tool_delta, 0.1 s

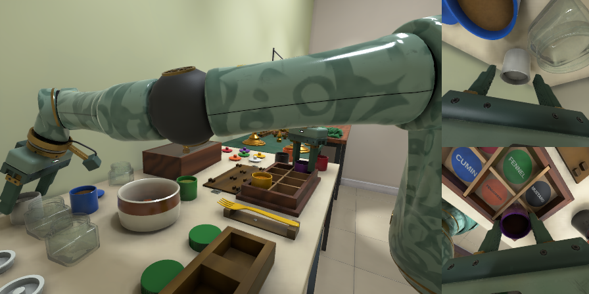R 264 206 680, 0 100 0, -46 0 89, 52. L -393 216 428, -49 87 2, -4 0 -100, 72. Base. Camera 265, 1 22 97, 100 -3 0

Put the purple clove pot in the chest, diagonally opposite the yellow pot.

R500500502500500500490 L501501500 B500500500
